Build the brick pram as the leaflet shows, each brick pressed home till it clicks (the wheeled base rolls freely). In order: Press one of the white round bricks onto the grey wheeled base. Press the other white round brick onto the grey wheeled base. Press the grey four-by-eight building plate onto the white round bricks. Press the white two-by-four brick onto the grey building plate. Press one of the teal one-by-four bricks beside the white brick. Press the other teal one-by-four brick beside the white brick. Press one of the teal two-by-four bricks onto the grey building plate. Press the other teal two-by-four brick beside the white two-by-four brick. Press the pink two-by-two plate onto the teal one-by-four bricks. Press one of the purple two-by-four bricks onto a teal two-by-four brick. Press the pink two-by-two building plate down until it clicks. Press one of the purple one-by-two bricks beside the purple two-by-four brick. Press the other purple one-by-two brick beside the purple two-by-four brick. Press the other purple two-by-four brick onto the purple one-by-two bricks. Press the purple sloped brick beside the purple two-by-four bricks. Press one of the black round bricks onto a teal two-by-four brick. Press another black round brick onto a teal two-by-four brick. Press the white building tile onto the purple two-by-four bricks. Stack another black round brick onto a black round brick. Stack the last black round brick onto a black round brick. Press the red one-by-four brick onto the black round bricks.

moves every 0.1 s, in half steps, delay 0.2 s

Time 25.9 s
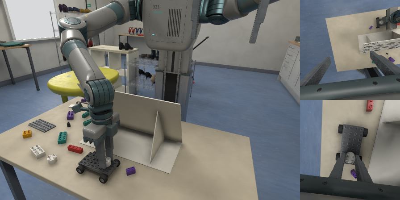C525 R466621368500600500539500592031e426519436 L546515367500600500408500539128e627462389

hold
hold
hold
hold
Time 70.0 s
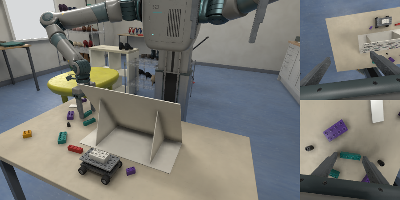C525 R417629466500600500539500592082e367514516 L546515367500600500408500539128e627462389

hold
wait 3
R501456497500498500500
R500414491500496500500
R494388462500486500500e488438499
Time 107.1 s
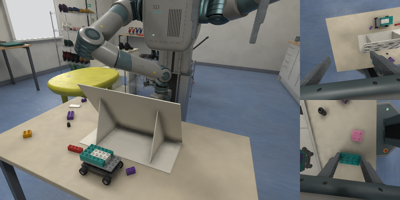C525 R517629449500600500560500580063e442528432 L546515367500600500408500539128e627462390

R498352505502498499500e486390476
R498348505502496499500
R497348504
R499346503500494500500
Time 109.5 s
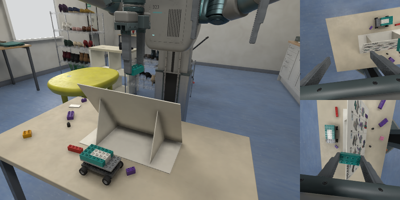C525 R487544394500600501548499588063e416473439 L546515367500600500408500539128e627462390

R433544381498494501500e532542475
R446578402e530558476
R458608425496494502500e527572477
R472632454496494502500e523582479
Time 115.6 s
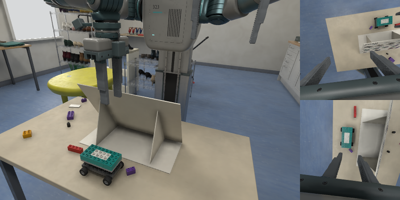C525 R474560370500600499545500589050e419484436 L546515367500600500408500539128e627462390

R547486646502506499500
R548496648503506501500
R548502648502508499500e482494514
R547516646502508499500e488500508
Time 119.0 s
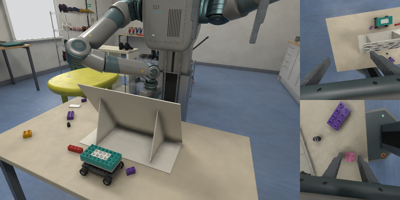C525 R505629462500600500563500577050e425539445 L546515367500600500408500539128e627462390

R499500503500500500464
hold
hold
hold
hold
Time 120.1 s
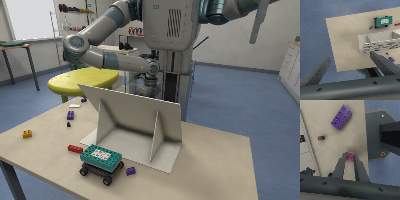C525 R504622461500600500563500577025e424536443 L546515367500600500408500539128e627462390

R464364438500492500500
R462366434500492500500
R462366434500492500500
R463368431500494500500
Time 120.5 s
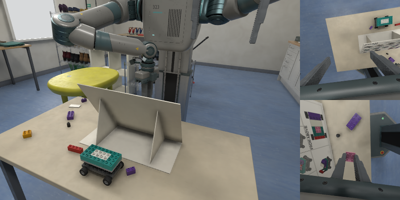C525 R499600451501600500561500579025e419516439 L546515367500600500408500539128e627462390

R463368431500494500500
R463368431500494500500
R462370430500494500500
R458378422500492500500
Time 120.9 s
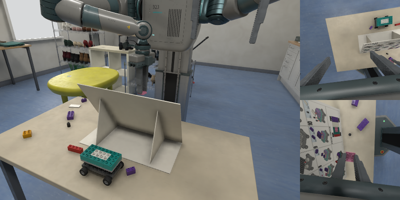C525 R493580440501600500558500582025e411495440 L546515367500600500408500539128e627462390

R452390410500492500500
R443410397500492500500
R438430386498492501500
R433452377498492501500e488478515
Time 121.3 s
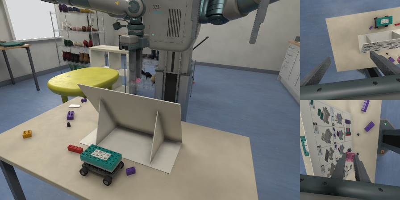C525 R488563429501600500555500584025e406480445 L546515367500600500408500539128e627462390

R430468372
R429482368498494501500
R428490366498494501500
R428498366498492501500
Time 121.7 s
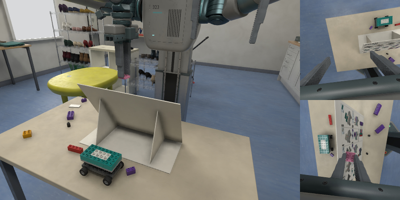C525 R478553410501600501551499586025e403475449 L546515367500600500408500539128e627462390

R430508367496492502500e530520471
R433534377496492502500e533534468
R439562389496492502500e535546467
R453598416496492502500e531570469
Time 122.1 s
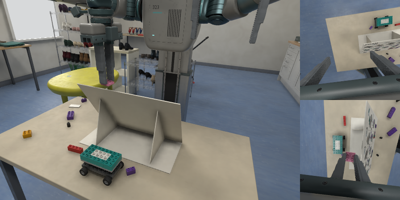C525 R467552388501600501548498588025e405477446 L546515367500600500408500539128e627462390

R466624441496492502500e528580472
R481644467496492502500e525588478 Le494502496
R490652485498492501500
R496656497498492501500
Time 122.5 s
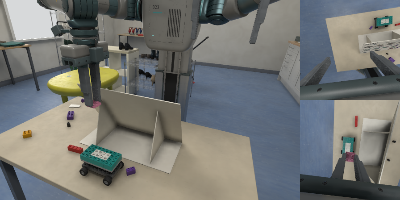C525 R458567372501600501544499590025e410486442 L546515367500600500408500539128e627462390

R499654503498492501500
R500644504e525586492
R500630504498496501500
R502594504
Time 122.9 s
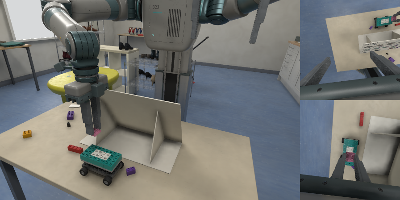C525 R458592370500600500540499592025e412500440 L546515367500600500408500539128e627462390

R501558502
R499526503
hold
hold
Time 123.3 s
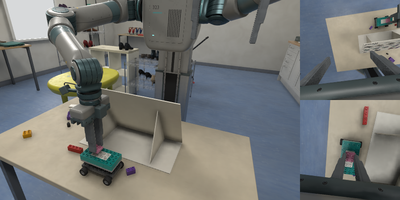C525 R458606370500600500538500592025e416510439 L546515367500600500408500539128e627462390

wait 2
R500500500
R500502500
R500504500
R499504503
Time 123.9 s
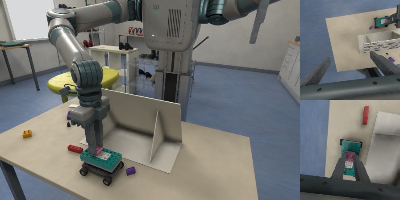C525 R458608370500600500538500592025e416511439 L546515367500600500408500539128e627462390

R499504503
hold
R499502503
R499502503
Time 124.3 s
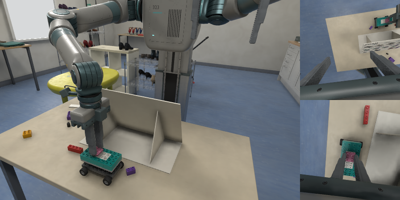C525 R458608370500600500538500592025e416512439 L546515367500600500408500539128e627462390

R499506503
R499510503
R499514503
R499518503
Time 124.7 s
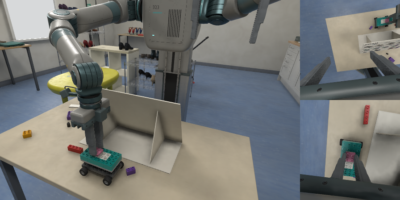C525 R458609370500600500538500592025e416512439 L546515367500600500408500539128e627462390

hold
hold
hold
hold
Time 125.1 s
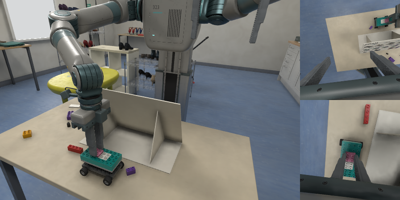C525 R458610370500600500538500592025e417513439 L546515367500600500408500539128e627462390

hold
hold
hold
hold
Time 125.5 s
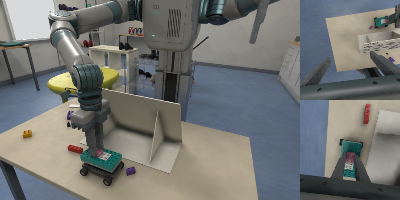C525 R458610370500600500538500592025e417513439 L546515367500600500408500539128e627462390

hold
R499504503
R499498503500500500500
hold
R499498503500500500517
hold
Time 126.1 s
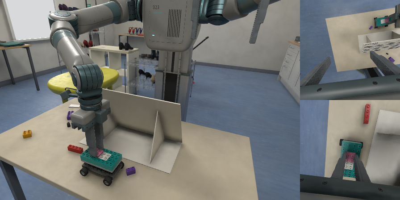C525 R458610370500600500538500592025e417513439 L546515367500600500408500539128e627462390

R499498503
hold
R499496503
R499490503
R496478504
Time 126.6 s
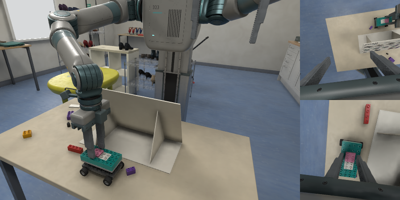C525 R458610370500600500538500592042e417513439 L546515367500600500408500539128e627462390

R474454515500498500500
R446436530500494500540
R413444549500490500500e422460549
R387468564500488500500e408470567
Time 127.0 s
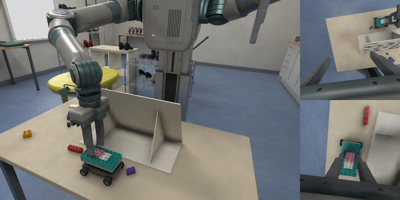C525 R458608370500600500538500592042e416512440 L546515367500600500408500539128e627462390

R373492571500486500500e409484573
R367504574502486499500e410494584
R367508574502484499500e418496582
R367508574500484500500e424498584
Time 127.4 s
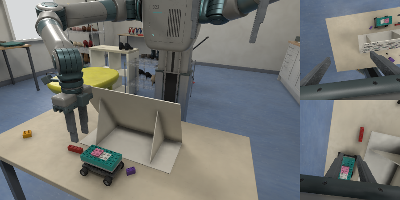C525 R439601380500600499532501595058e402506449 L546515367500600500408500539128e627462390

R367510574500484500500e429498585
R367510574500484500500e434500587
R367510574500486500500e441502586
R369508578500484500500e445500586
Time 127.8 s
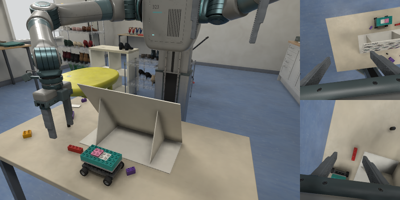C525 R421603389500600500524500597082e388505463 L546515367500600500408500539128e627462390

R380508590500484500500e445498595
R396508604500484500500e447494603
R423506622500482500500
R450502635500482500500
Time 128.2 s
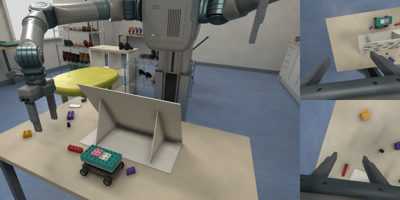C525 R398605403501600500515500599082e378504478 L546515367500600500408500539128e627462390

R479502648501482502500
R498500651501484502500
R516500651501484502500e471488620
R530500648502484499500e478488612
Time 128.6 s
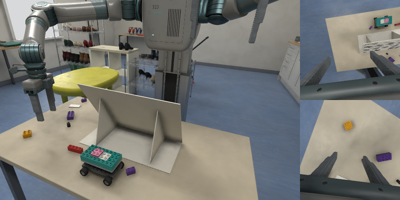C525 R389605424500600499505501600082e370503497 L546515367500600500408500539128e627462390

R553502639502484499500
R575506626502482499500
R602510603502482499500
R620514582502482499500
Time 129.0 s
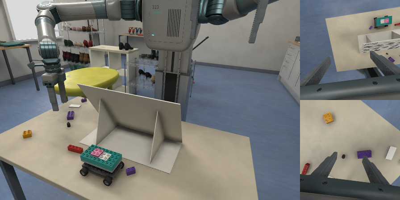C525 R394606447500600499496501600082e365501517 L546515367500600500408500539128e627462390

R636516561502484499500
R642516547500484500500
R648518535500484500500e515542419
R650518530500484500500e520548402
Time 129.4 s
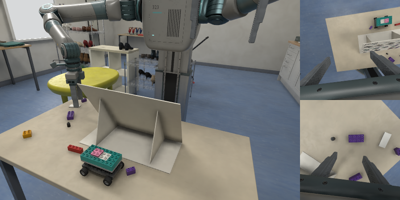C525 R410608459500600500488500599082e365504522 L546515367500600500408500539128e627462390

R650518525501484497500e531554388
R651518524501484497500
R651518524501484497500
R651518524500484500500
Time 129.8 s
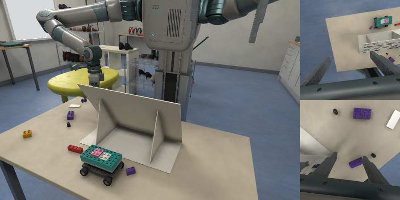C525 R436611465500600500478500598082e368511508 L546515367500600500408500539128e627462390

R650518525500486500500
R646522522500486500500
R624536520499488498500
R595550515499490498500
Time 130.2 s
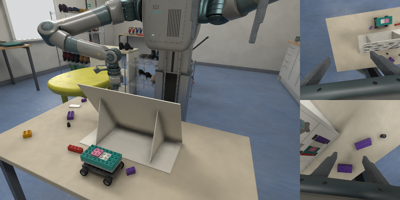C525 R459614468499600500470500595082e378524488 L546515367500600500408500539128e627462390

R557544511
hold
hold
hold
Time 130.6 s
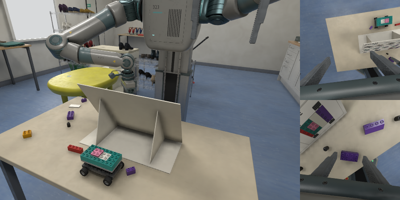C525 R474621471500600500465500594082e391538475 L546515367500600500408500539128e627462390

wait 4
R500500500
hold
hold
hold
R501526502
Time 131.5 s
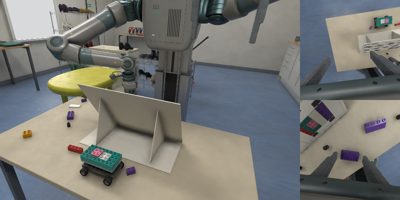C525 R475622471500600500465500594082e392539475 L546515367500600500408500539128e627462390

R501548502
R502552504
R501534502
hold
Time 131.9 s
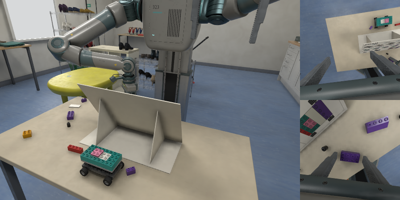C525 R475626470500600500465500594082e392541476 L546515367500600500408500539128e627462390

hold
hold
R499500503500498500464
Re500492491
hold
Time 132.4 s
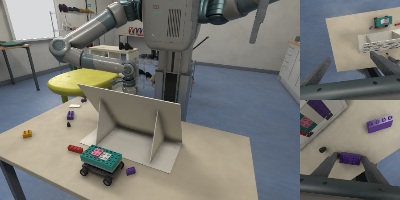C525 R475629470500600500465500594082e393543477 L546515367500600500408500539128e627462390

R501498502500500500500
R501498502
hold
hold
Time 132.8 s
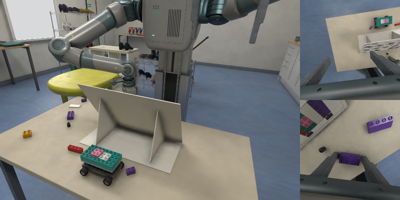C525 R475630471500600500464500593082e393542476 L546515367500600500408500539128e627462390

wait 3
R485456497500502500500
R467416488500504500500
R435394474500510500500
R409400466500514500500
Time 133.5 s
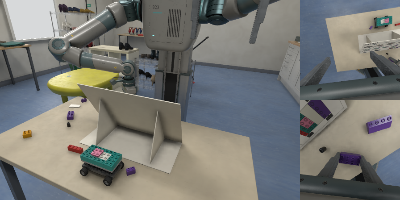C525 R474627470500600500464500593063e393542476 L546515367500600500408500539128e627462390

R388414456501516502500
R379422452500516500500
R376426451500516500500
R375428449500518500500
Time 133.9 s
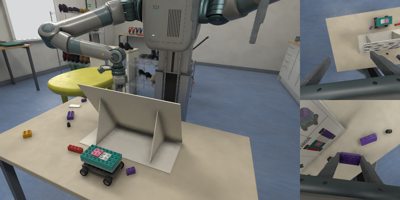C525 R463613465500600500470500595063e382526481 L546515367500600500408500539128e627462390

R375428449500518500500
R376428446500518500500
R382430439500518500500
R387436427499520503500e483438538
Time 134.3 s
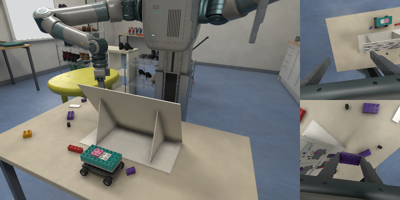C525 R443602457500600500479500598063e371510495 L546515367500600500408500539128e627462390

R402444408499520503500
R419454389499520503500
R441466371500520500500
R460476359498520501500
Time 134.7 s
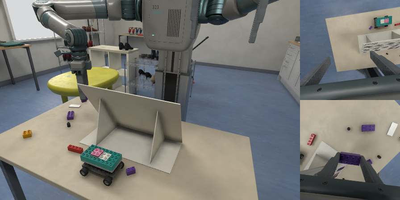C525 R425591446500600500490500599063e368499504 L546515367500600500408500539128e627462390

R477486353498520501500e535494397
R489492351498518501500e545498385
R504498350498518501500
R520502353498518501500
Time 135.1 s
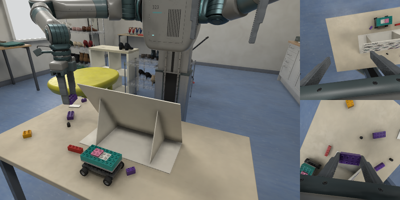C525 R416587421501600501502499600063e371497492 L546515367500600500408500539128e627462390

R546508360498520501500
R570514373496520502500
R595520387496520502500e588522381
R611524401496520502500e593524388
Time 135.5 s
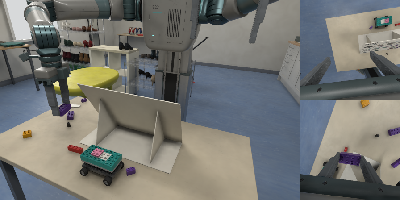C525 R420588398501600501512499599063e380498474 L546515367500600500408500539128e627462390

R625526414498520501500e599526394
R630528425498518501500e602530401
R634528432498518501500e606530408
R635528434498518501500e611532414
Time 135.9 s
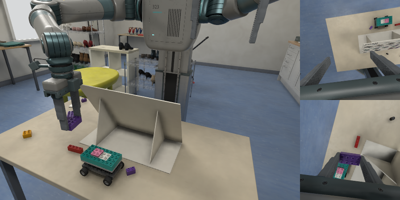C525 R437591382500600500523499597063e394501456 L546515367500600500408500539128e627462390

R636528436498518501500e619532417
R632528437499516498500e621532425
R612542447499514498500
R587554460497512499500
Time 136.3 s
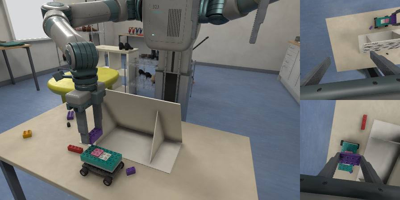C525 R455596372500600500531500595063e411506442 L546515367500600500408500539128e627462390

R554552477
R526538489498504501500
R508518498
hold
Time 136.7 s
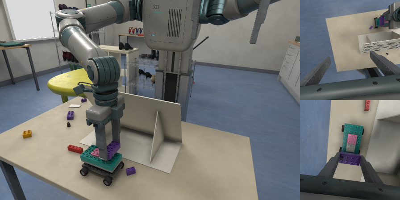C525 R471603365500600500538500593063e426512434 L546515367500600500408500539128e627462390

hold
hold
hold
R499498503
R499504503
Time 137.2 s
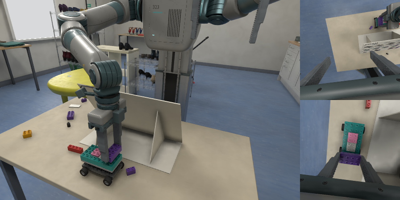C525 R472606364500600500538500592063e428513433 L546515367500600500408500539128e627462390

R498514501499500498500
R500518500
R501516502
R501508502
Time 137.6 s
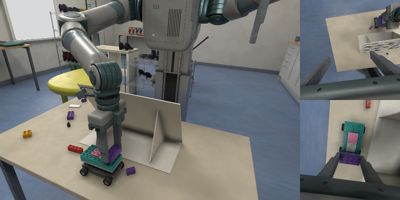C525 R472607364500600500538500592063e429514433 L546515367500600500408500539128e627462390

R499504503
R499502503
R499502503
R499504503
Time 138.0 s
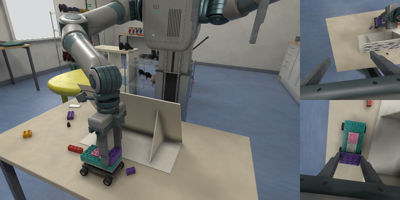C525 R473609364500600500538500592063e429516433 L546515367500600500408500539128e627462390

R499508503
R497512504
R497518504
R497522504
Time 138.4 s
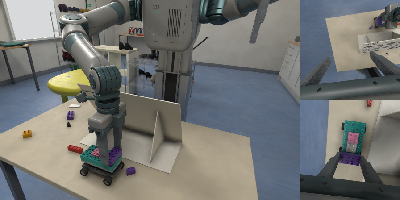C525 R473609364501600500538500592063e429516433 L546515367500600500408500539128e627462390

R497524504
R497526504
hold
hold
